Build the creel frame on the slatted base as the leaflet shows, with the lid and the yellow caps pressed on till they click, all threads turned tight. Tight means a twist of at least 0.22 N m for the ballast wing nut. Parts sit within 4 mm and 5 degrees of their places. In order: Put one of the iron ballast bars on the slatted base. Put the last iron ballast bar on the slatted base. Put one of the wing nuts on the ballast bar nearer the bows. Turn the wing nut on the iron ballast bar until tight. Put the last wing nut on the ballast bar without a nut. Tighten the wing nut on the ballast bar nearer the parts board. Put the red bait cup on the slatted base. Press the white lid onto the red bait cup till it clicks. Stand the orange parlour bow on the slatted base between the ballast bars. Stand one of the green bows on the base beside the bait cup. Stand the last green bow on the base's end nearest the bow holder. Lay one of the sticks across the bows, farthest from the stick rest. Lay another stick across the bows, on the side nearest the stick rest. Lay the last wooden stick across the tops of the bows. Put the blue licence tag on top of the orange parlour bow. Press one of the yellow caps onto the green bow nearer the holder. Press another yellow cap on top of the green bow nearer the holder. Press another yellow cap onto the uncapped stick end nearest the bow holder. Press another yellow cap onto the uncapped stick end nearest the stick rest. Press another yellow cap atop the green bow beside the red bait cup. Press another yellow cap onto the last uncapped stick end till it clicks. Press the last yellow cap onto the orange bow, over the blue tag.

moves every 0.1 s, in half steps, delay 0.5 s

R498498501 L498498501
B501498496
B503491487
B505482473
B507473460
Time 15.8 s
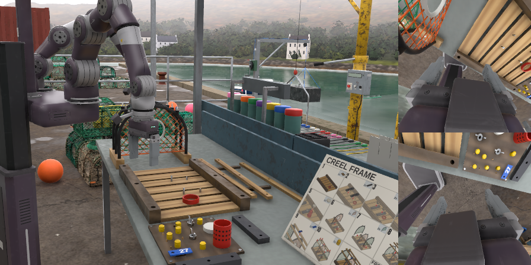C512 R461588554500600500570500428094e435471579 L438585699500600500569500428094e392475693

B509465448
B510458439
B511453431
B512450426
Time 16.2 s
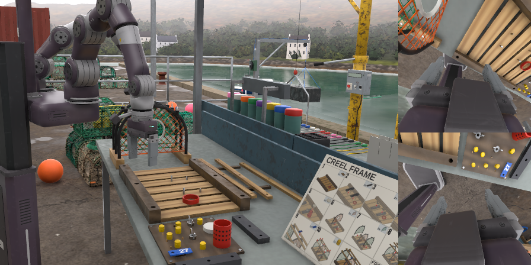C512 R460587550500600499568499426094e435471577 L441585697500600500568500426094e394475692

B512449423
B512450425
B511451427
B511454432
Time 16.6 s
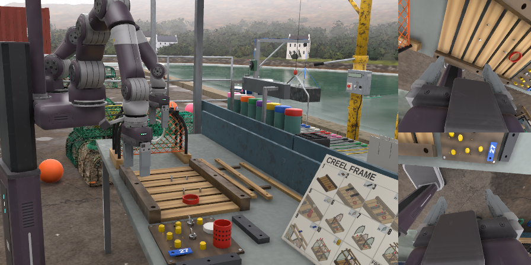C512 R458588525500600500555500416094e438471558 L463585672499600500555500416094e414475677

B510460441
B509466450
B507474461
B504483474
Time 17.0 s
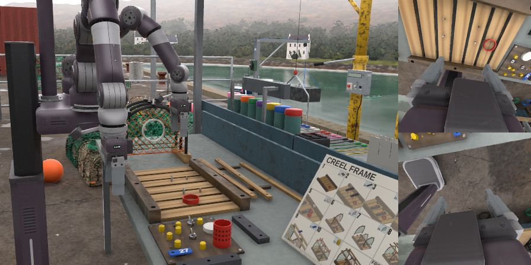C512 R448588491500600500535500406094e435471529 L486585634499600500535501406094e439475650

B502493488
L496498506
hold
hold
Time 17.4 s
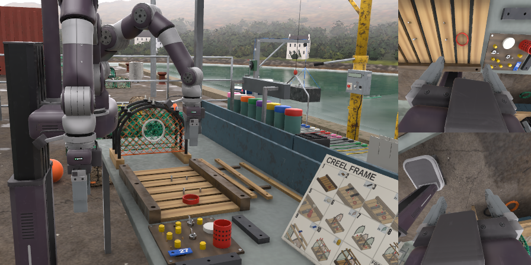C512 R436588467500600500518500402094e428471506 L497585602499600501518501402094e454475625

hold
hold
hold
hold
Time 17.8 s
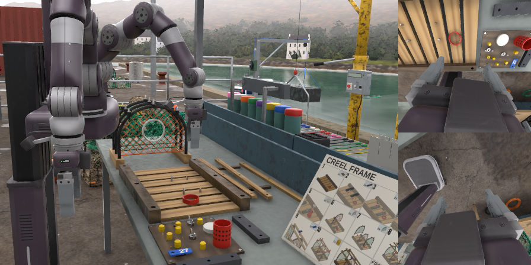C512 R432588464500600500515500401094e426471500 L498585596500600500515500401094e457474618

hold
R517504519500492500464 L486490526500490500500
R540514535500482500500 L470482548500480500500
R563522552500470500500 L456472575500472500500
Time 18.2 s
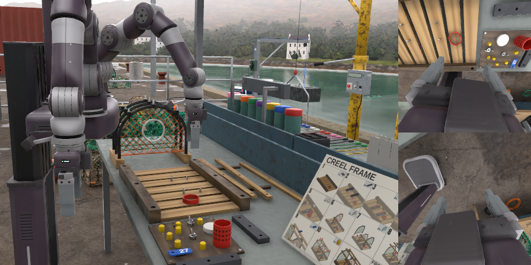C512 R432588463500600500515500401094e426471500 L498585596500600501515501401094e457475617

R578526566500464500500 L448466594500464500500
R586530576499460498500 L442462607500458500500
R588530577499458498500 L439460610500456500500
R590530577501458497500 L436460609501456502500
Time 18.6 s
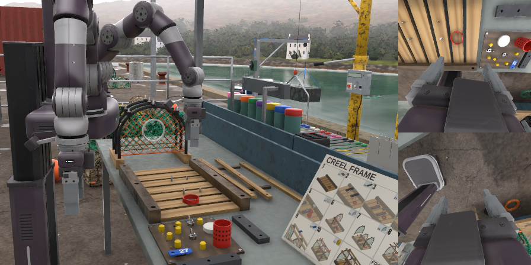C512 R435589466500600500519500402070e427471500 L496584599500600500520501402094e457473619

R592532576502458499500 L436460609503456501500
R592532576501458497500 L436462609503458501500
R590532577501456497500 L437462611503458501500
R590532577501456497500 L437460611501456502500
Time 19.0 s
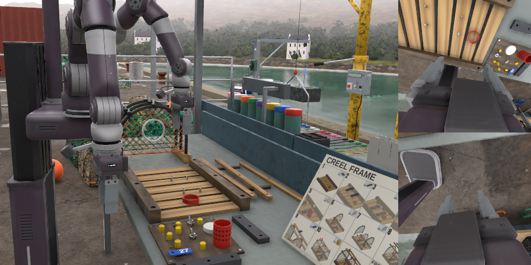C512 R452595480499600499544500410058e439473503 L485577619500600499545499411094e449463630

R591532579501458497500 L437460611501456502500
R593532578501458497500 L437460611503456503500
R592532576501458497500 L437460611503456503500
R591532574501458497500 L438460608503458501500
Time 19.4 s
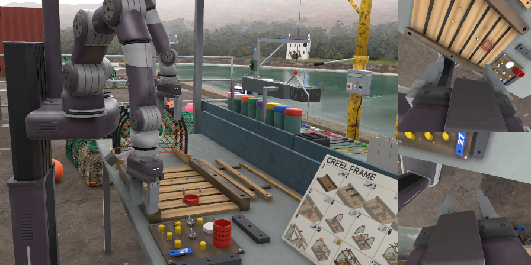C512 R472603496499600500570500428058e455478510 L472568642501600499571499429094e435453643

R592532576501458497500 L436462609503458501500
R595532577501456497500 L435460611503456503500
R594532575501456497500 L438460608503458503500
R594532575501458497500 L443464598503460503500
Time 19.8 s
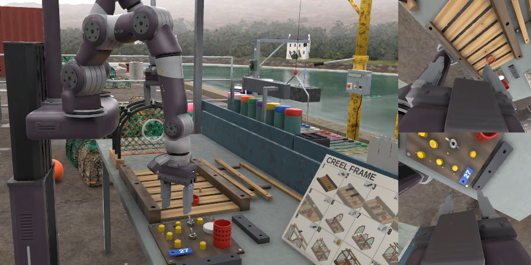C512 R492610512499600500589501454058e471486521 L459560665500600499590499456094e420448651

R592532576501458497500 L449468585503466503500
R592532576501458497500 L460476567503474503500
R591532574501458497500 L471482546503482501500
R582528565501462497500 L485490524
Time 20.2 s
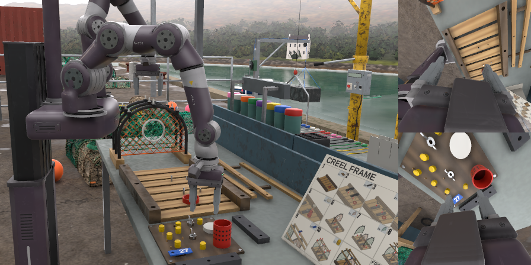C512 R512617528499600500599501484058e483495534 L447552688501600499599499486094e411446653

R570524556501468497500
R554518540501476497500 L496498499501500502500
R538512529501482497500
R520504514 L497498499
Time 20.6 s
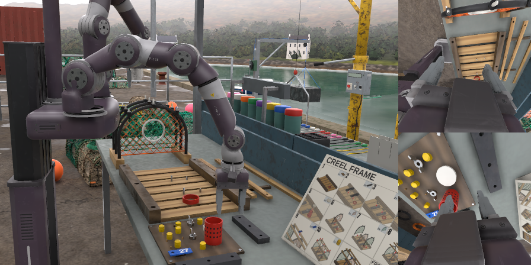C512 R531625544499600500599501515058e491509546 L438546704500600499600500509094e409446657

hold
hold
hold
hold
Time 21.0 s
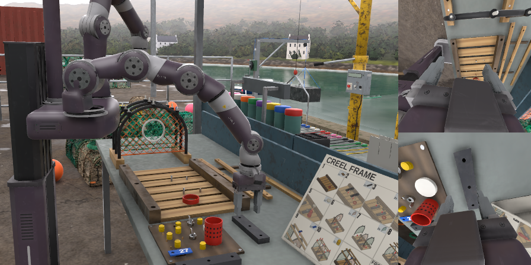C512 R545630555499600500593501536058e495523554 L437545706500600500599500511094e409446658

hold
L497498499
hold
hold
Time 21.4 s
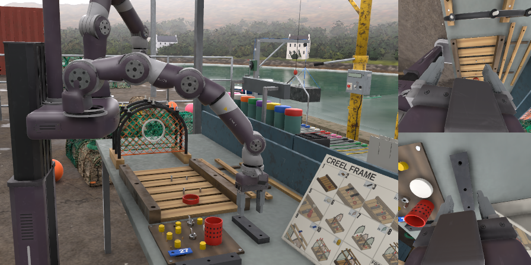C512 R547630556500600500593500538058e495526555 L436545706500600500599500511094e409446658

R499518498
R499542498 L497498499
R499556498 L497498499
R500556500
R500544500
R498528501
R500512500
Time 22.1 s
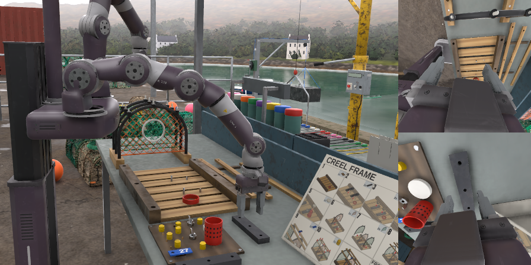C512 R547633556500600500593500538058e495528555 L436545706500600500599500511094e409446658

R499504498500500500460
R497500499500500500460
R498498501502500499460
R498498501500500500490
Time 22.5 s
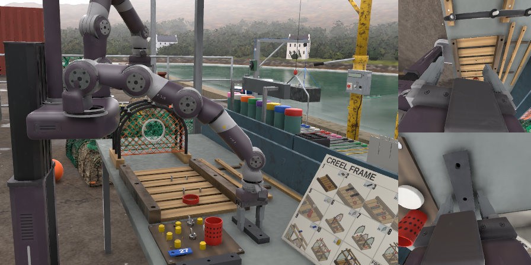C512 R547643556500600500593500538058e494541555 L436545706500600500599500511094e409446658

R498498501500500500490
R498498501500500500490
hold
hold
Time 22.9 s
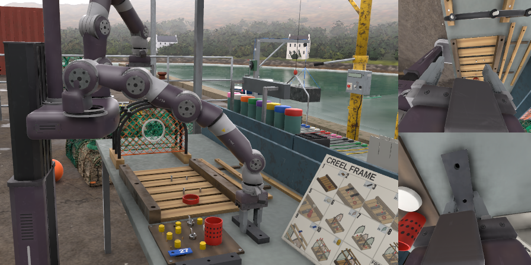C512 R547645556500600500593500538040e493544555 L436545706500600500599500511094e409446658

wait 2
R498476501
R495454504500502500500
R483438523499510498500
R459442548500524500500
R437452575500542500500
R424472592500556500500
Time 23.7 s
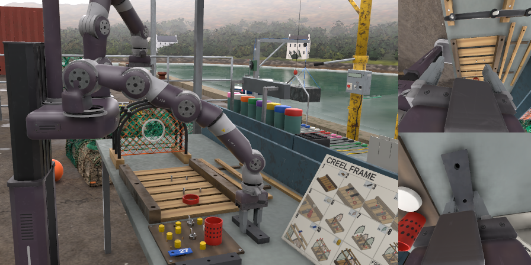C512 R547645556499600500593500538040e493544555 L436545706500600500599500511094e409446658

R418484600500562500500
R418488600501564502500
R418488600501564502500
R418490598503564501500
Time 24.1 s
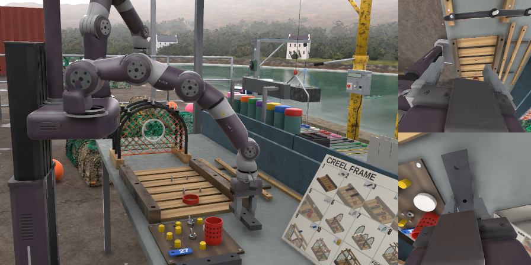C512 R541635563500600500597500525040e494529558 L436545706500600500599500511094e409446657

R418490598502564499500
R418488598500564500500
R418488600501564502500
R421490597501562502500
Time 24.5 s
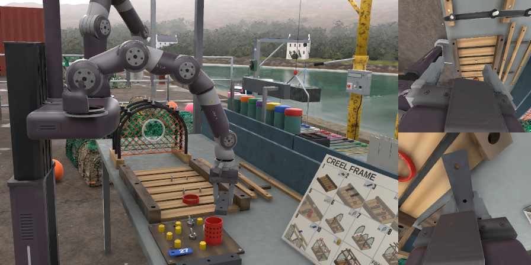C512 R524633584500600500598500479040e490517572 L436545706500600500599500511094e409446657

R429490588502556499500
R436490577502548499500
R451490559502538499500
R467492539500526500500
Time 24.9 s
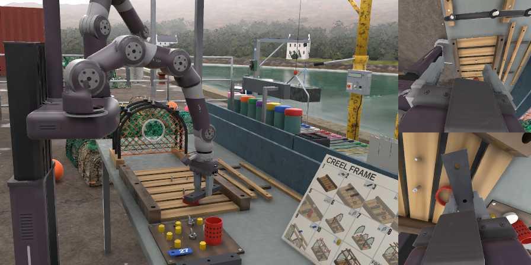C512 R507632606500600500576500435040e481513588 L436545706500600500599500511094e409446657

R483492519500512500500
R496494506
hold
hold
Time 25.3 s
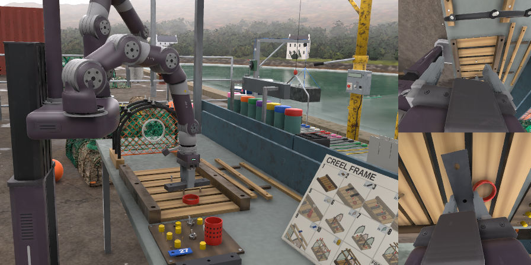C512 R492632624501600500545500411040e471511602 L436545706500600500599500511094e409446657

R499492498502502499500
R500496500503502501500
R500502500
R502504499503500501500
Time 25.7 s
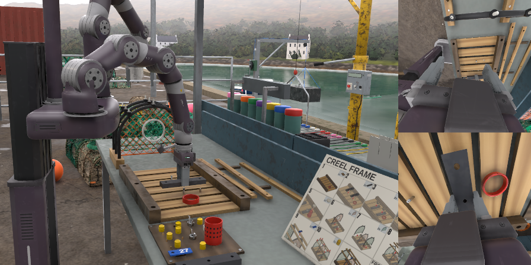C512 R489632628500600500538500407040e468512606 L436545706500600500599500511094e409446657

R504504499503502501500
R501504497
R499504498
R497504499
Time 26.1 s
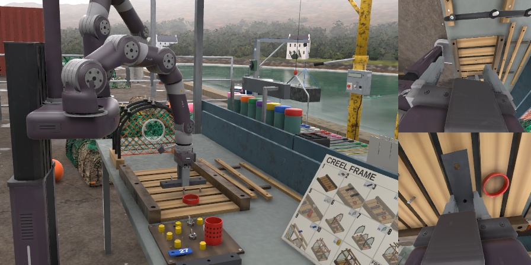C512 R490632628500600501537501407040e468512605 L436545706500600500599500511094e409446657

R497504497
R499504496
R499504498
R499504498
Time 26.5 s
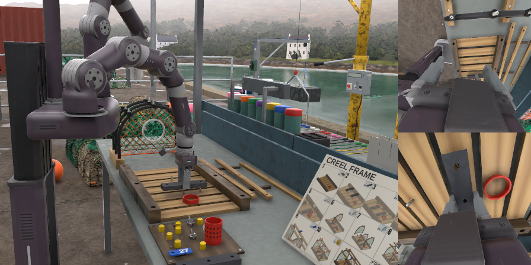C512 R490635628499600502536502407040e469515605 L436545706500600500599500511094e409446657

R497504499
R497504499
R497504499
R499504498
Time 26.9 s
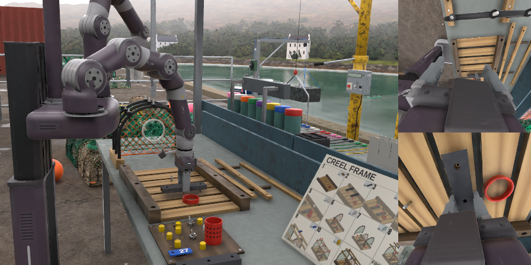C512 R490637628499600502536502407040e469517605 L436545706500600500599500511094e409446657

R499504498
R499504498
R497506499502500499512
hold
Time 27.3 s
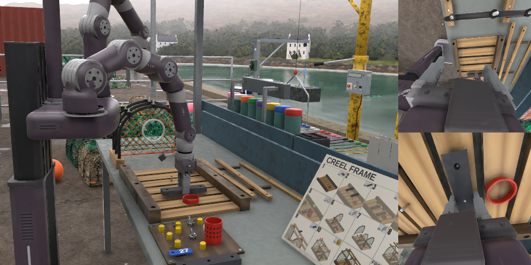C512 R490640628499600502536502407040e469519606 L436545706500600500599500511094e409446657

R497504497
hold
hold
hold
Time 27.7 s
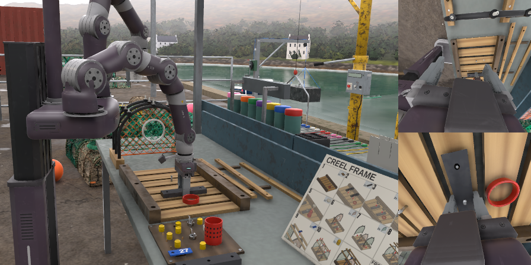C512 R490642628500600502536502407041e469521606 L436545706500600500599500511094e409446657

hold
hold
R497500497
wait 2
R497476497
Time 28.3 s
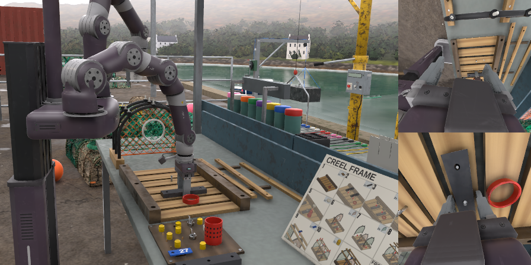C512 R490642628499600503536503407052e470522606 L436545706500600500599500511094e409446658

R498450494500500500506
R503422490500500500500
R505406479
R510402454
R517412428
R525444400498500501500
R527478383
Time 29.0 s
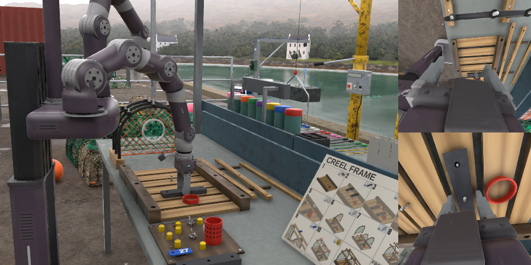C512 R490637628499600502536502407052e469517605 L436545706500600500599500511094e409446658

R529494376498498501500
R530498373
R529498371
R528498372
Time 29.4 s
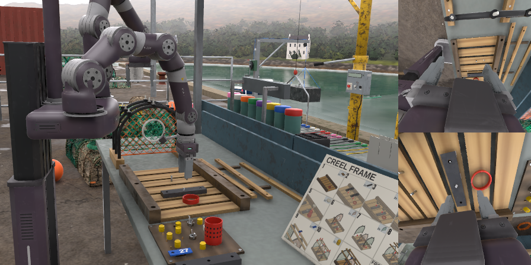C512 R492618619500600503536503407058e470498598 L436545706500600500599500511094e409446658

R529498371497500499500
R529498371
R530498373
R530500373
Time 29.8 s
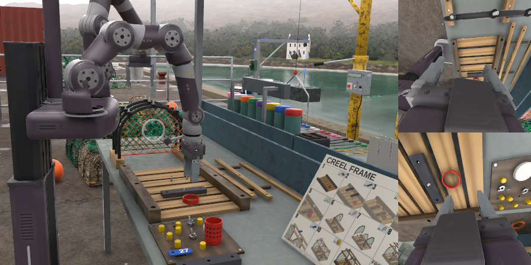C512 R499616594499600502537503407058e476493581 L436545706500600500599500511094e409446658

R529502371497498499500
R530504373
R530510373
R530516373496500499500
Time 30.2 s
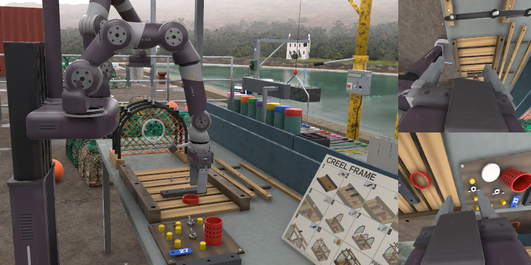C512 R505615567499600502537502407058e481493562 L436545706500600500599500511094e409446658

R531526375
R528532380
R524536392
R520534406
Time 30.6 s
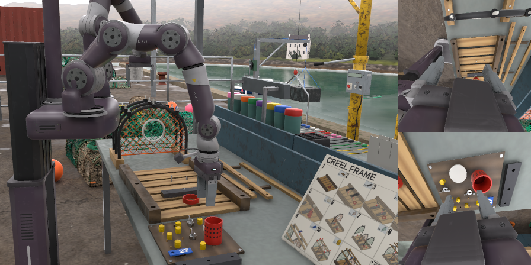C512 R511616540499600502538502408058e483495543 L436545706500600500599500511094e409446658

R516526429
R511518452
R504508475
R501502491
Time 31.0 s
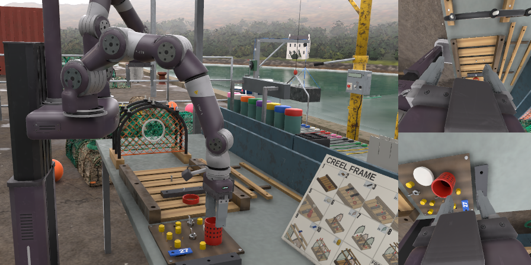C512 R518621514499600501538501408058e484505527 L436545706500600500599500511094e409446658

hold
hold
R498498501499498498500
hold
